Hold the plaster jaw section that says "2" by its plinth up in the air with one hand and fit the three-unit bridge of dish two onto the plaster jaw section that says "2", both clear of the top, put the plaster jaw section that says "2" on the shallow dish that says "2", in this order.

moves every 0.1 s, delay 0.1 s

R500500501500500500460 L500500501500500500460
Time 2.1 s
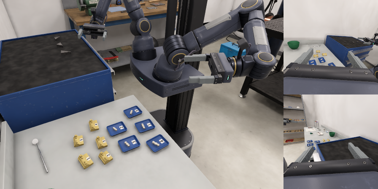C535 R436579485506507400401487494110e466510570 L536572392400507505504488599110e613545461

R503501495502499501460 L495503498500498499460
R508502485505497502460 L486509493500496497460
R514504471509494503500 L475516486501493494500
R519506460513492504460 L466522480501491492500
R522506453515491505460 L460526478501489490460
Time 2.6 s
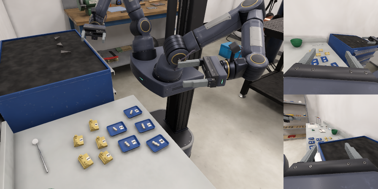C535 R441581474512519403402485484074e466509568 L527578386401514497495488599080e611542456

R523506452515490505460 L458528477501488490472
R523506454515490505460 L459528477501487490500
R523507453516490505500 L459528477501487490500
R523506453515491506500 L459527477501487490500
R523506453515491506500 L459528477501487490500
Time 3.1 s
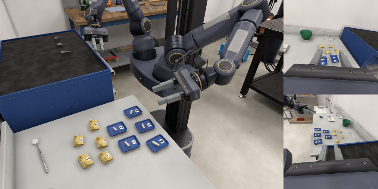C535 R452584452525544414408483465020e465509558 L508592375407529479475488596052e606539445

R523506455515491505500 L460527477501488490500
R523506454515490505500e514503446 L460527477501488490500
R522506454515490505500 L460526478501487490500
R523506454516490506500 L460527478501487490500
R522506456515491506500 L461527478501487490500
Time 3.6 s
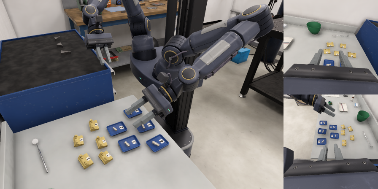C535 R463588427533567434417487445020e470510533 L487606363419545461453492588052e598543421

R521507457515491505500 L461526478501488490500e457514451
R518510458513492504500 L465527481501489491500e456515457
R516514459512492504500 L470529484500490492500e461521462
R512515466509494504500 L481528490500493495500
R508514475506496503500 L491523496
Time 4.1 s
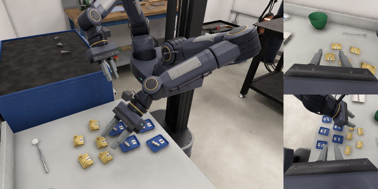C535 R472594405535584459428496431020e478523503 L470621353436556448437499578052e579553398

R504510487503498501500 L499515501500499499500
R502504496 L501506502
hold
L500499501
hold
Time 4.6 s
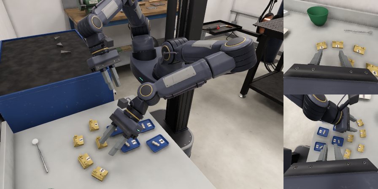C535 R474597400535586463430498429020e479532494 L469626352437557447436500577052e576560393

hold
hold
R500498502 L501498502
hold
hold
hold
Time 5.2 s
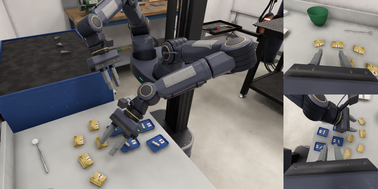C535 R474597400535586463430498429020e479531494 L469626352437557447436500577052e576560393

R501499501 L498498489500492500500
L496497476500484500500
L495498470500481501500
L496498470500481500500
L497498470499480500500
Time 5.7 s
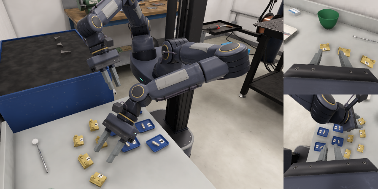C535 R474597399535586463430498429020e479531494 L467626343449557436421499562052e571563389

L496497473499481500500
L498498484500488500500e480505493
L500498494e492499498
Le499499500
hold
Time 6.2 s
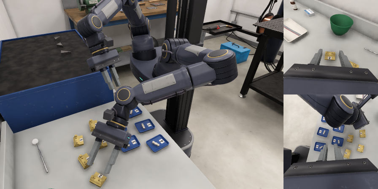C535 R474597400535586463430498429020e479531494 L466626333464558427410500544052e561567385

L500500501
L499508499499500500500
L498517497
L498520497
L499516498
